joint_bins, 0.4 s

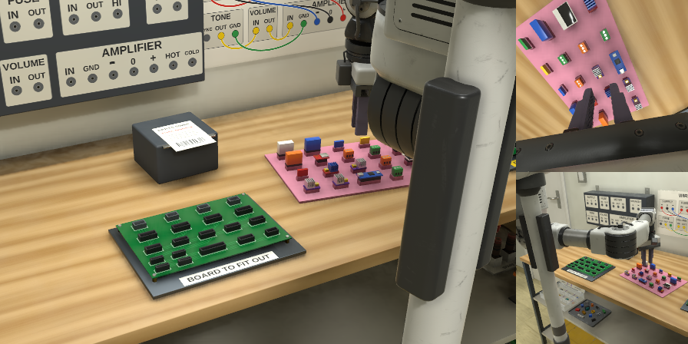R joints 97 91 -92 108 -90 88 140, 592 -329 101, 0 0 -100, -77 64 0, 24. Torso joints 615. Base. Camera -144 604 628, 64 -61 -47, -68 -73 2

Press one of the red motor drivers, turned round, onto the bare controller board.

114 120 115 131 116 120 100 56 128 128 128 128
